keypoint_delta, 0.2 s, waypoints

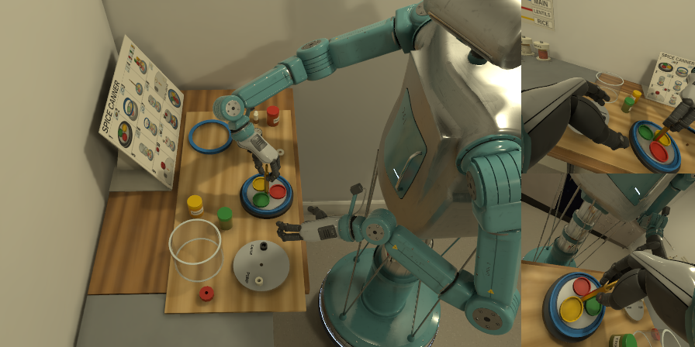R 6 1058 828, 3 100 -6, 78 -6 -62, 15, tips 16 31 124, 24 61 125, 6 62 125. L 82 1028 658, -43 57 69, 85 0 53, 80, tips 15 0 125, 21 -94 126, 4 -94 125. Base. Camera 1180, -1 79 62, 100 1 0

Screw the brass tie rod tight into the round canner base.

R499499499505500497497502508t499503500i500495500m500496500 L500500500500499500500499500t500500500i500500500m500501500 B500500500
